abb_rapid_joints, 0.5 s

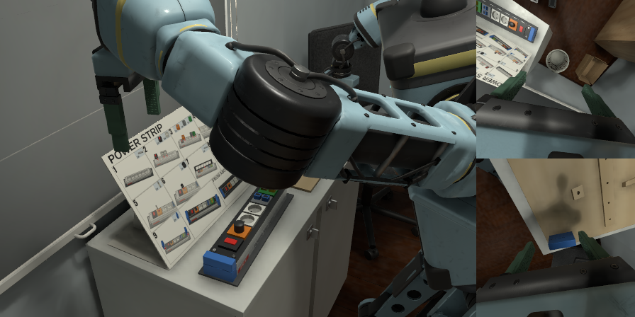R joints 58 110 -80 111 -87 49 -65, 218 -601 115, 0 0 -100, 91 -42 0, 86. L joints 134 41 -93 84 -72 106 -135, 508 264 459, 0 0 -100, 0 100 0, 110. Torso joints 472. Base. Camera 227 821 753, 20 -84 -51, -98 -22 -2
T_ROB_R: MoveAbsJ [57.9,110.4,-80.4,110.8,-87.2,49.4,-64.5], vmax, fine, tool0;
T_ROB_R: g_MoveTo 86.4;
T_ROB_L: MoveAbsJ [134.0,41.5,-92.6,84.0,-71.5,106.4,-135.0], vmax, fine, tool0;
T_ROB_L: g_MoveTo 110.0;
Set_torso [472.1];
Set_base [0.0,0.0,0.0];

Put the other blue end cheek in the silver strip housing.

T_ROB_R: MoveAbsJ [57.4,109.6,-83.2,103.4,-82.0,47.1,-73.0], vmax, fine, tool0;
T_ROB_L: g_MoveTo 109.6;
Set_base [0.0,-0.1,0.0];
